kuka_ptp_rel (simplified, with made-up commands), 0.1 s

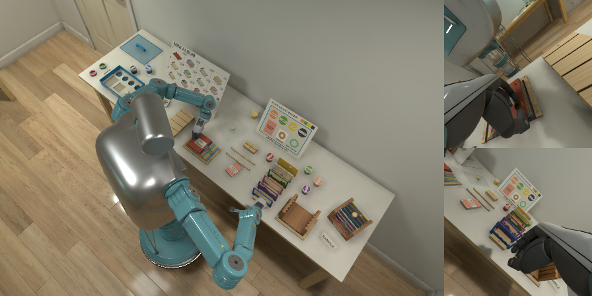R joints 34 102 -64 135 41 -28 47, 329 -361 972, 0 0 -100, 95 30 0, 11, tips 15 33 125, 22 60 126, 4 60 125. L joints 57 36 -79 75 97 -88 -118, 372 210 829, 0 1 -100, 89 46 0, 10, tips 18 -29 106, 18 -65 108, 6 -44 74. Torso joints 380. Base. Camera -90 -664 2438, 28 40 -87, 82 -57 1

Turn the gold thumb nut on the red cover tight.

R: GRIP(11.5)
L: PTP_REL {A1 -2.77, A2 3.45, A3 2.50, A4 3.53, A5 0.61, A6 6.31, A7 8.42}
L: GRIP(10.1)
